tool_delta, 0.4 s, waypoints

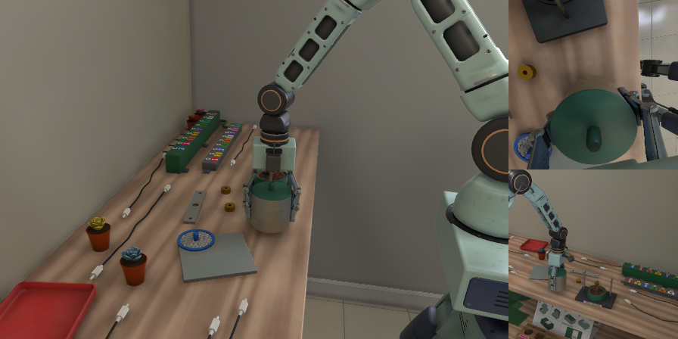R 56 497 878, 0 100 -1, 100 0 -6, 91. Base. Camera 1391, 1 40 92, 100 -3 0

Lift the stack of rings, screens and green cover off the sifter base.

R500500513500500500491 B500500500
